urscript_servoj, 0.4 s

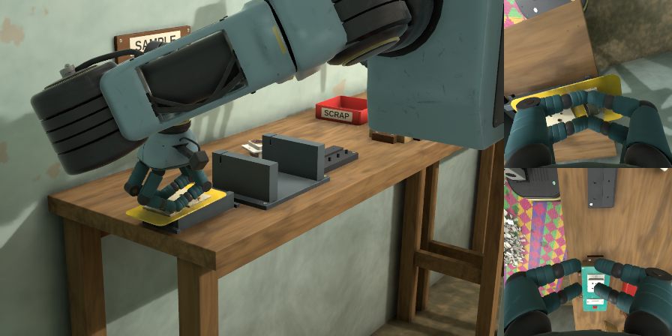R joints 104 91 -104 108 -90 89 -163, 394 -432 144, 0 0 -100, 100 0 0, 14, tips 19 -15 109, 19 15 109, -19 15 109, -19 -15 110. L joints 59 43 -77 112 -119 86 140, 439 141 27, 12 -5 -99, 28 96 -1, 0, tips 19 6 109, 19 -6 109, -19 -5 108, -19 5 108. Torso joints 673. Base. Camera -313 898 434, 59 -75 -31, -79 -62 0
servoj([1.8085, 1.5951, -1.8220, 1.8859, -1.5687, 1.5533, -2.8515]) # right
rq_move(224) # right
set_thumb([0.019, -0.015, 0.109]) # right
set_index([0.019, 0.015, 0.109]) # right
set_middle([-0.019, 0.015, 0.109]) # right
set_ring([-0.019, -0.015, 0.110]) # right
servoj([1.0359, 0.7471, -1.3363, 1.9487, -2.0799, 1.5016, 2.4473]) # left
rq_move(255) # left
set_thumb([0.019, 0.006, 0.109]) # left
set_index([0.019, -0.006, 0.109]) # left
set_middle([-0.019, -0.005, 0.108]) # left
set_ring([-0.019, 0.005, 0.108]) # left
set_torso([0.673])
set_base([0.000, 0.000, 0.0000])

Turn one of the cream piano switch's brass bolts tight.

servoj([1.8084, 1.5940, -1.8222, 1.8837, -1.5680, 1.5529, -2.8526]) # right
set_middle([-0.019, 0.016, 0.109]) # right
servoj([1.1020, 0.7911, -1.4337, 2.0021, -2.0166, 1.3707, 1.3674]) # left
set_thumb([0.019, -0.007, 0.099]) # left
set_index([0.019, 0.012, 0.092]) # left
set_middle([-0.019, 0.010, 0.093]) # left
set_ring([-0.019, -0.010, 0.093]) # left
set_base([0.000, 0.000, -0.0002])
